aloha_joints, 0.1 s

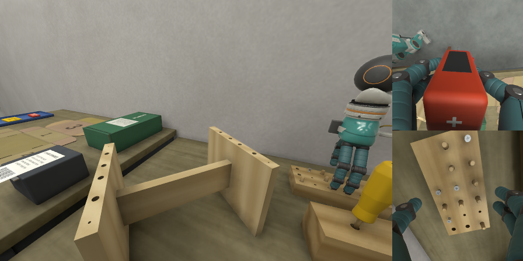R joints 67 68 -67 84 86 -77 -114, 497 -368 833, -2 0 -100, -80 59 2, 104, tips 0 -61 145, 12 60 147, -12 60 147. L joints 100 142 -75 119 -65 106 59, 167 527 1134, -2 1 -100, 54 84 -1, 35, tips 0 25 144, 12 -27 146, -12 -27 146. Torso joints 477. Base. Head 0 22. Camera 201 0 1069, 93 0 -38, 0 -100 0
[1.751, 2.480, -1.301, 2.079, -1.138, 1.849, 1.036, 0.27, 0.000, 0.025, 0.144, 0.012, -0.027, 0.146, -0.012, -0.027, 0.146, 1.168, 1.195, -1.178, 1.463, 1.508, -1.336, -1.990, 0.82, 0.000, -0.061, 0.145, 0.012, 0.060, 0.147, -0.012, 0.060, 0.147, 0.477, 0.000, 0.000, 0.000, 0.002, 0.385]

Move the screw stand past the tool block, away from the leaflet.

[1.751, 2.479, -1.298, 2.078, -1.137, 1.852, 1.037, 0.16, 0.000, -0.019, 0.118, 0.012, 0.012, 0.129, -0.012, 0.014, 0.126, 1.169, 1.195, -1.172, 1.458, 1.513, -1.342, -1.933, 0.82, 0.000, -0.061, 0.145, 0.012, 0.060, 0.147, -0.012, 0.060, 0.147, 0.477, 0.000, 0.000, 0.000, 0.003, 0.385]
